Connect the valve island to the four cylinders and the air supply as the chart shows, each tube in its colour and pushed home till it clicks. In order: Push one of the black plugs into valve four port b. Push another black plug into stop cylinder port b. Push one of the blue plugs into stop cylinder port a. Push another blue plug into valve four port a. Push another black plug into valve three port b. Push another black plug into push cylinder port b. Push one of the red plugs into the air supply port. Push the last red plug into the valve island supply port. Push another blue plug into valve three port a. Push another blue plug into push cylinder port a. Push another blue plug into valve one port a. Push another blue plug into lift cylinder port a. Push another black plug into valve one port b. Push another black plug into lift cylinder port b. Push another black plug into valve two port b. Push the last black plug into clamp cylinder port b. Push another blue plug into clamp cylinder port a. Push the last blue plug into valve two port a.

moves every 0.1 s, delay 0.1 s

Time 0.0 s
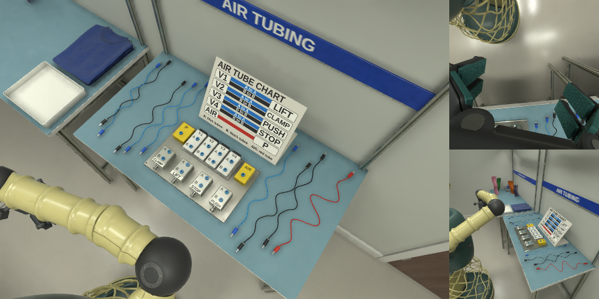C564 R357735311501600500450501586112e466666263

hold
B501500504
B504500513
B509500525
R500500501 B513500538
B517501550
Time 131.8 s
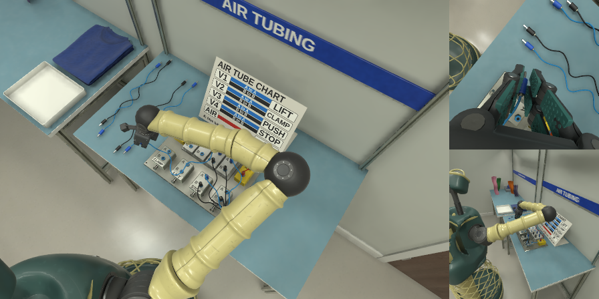C564 R418757383469594512529497596012e538679318

R531453484492522477500
R537459482490524479500
R542464480489526481500
R547471478489527484500
R551476477488528486500
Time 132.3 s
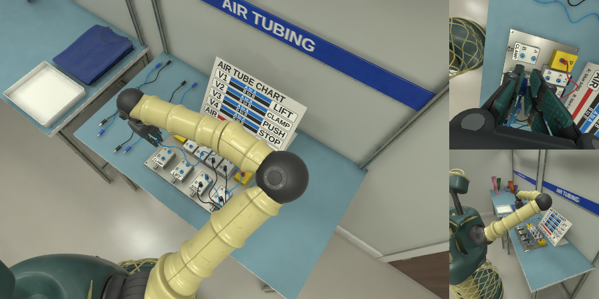C564 R440734372510599498570494572012e530653305

R553482476487528488500
R554486476487528490500
R555489475487529491500e521507475
R557492474487529492500
R557496475486528493500
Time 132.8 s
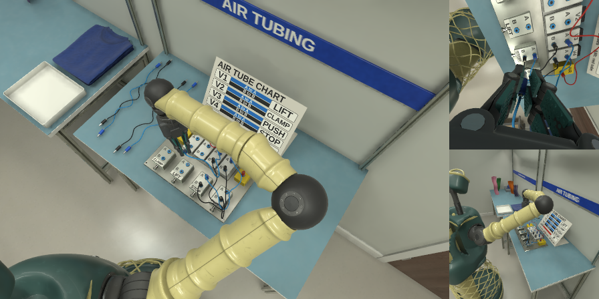C564 R466727360517594471594493533012e537653293

R556500475486528494500
R554508476485528496500
R551517477485528499500
R542532481487525503500e530543478
R532546486489521506500e529550483
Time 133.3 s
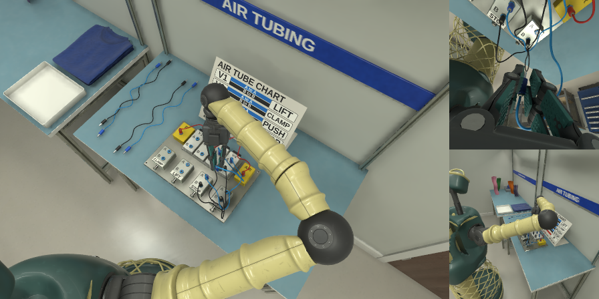C564 R496734346495581442598492480012e556672274

R519554491492515507500e523546490
R508555496496510507500e517539495
R502546498499506504500
R499534499501503502500
R498520500501501501500
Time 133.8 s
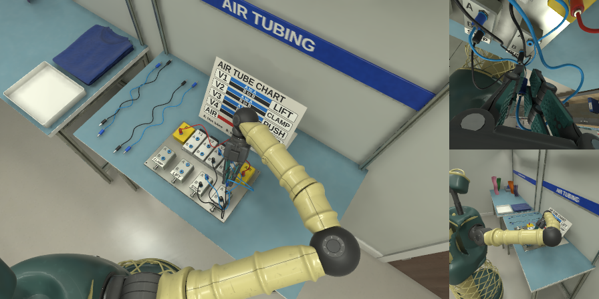C564 R502759343476575438593499464012e563688272

R498509500
R499503500
hold
hold
hold
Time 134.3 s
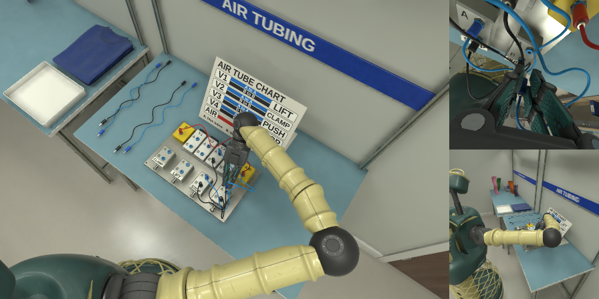C564 R501763343475575438593500463012e564690272

R504500498
R508501497
R508505497
R505508498
R502512499
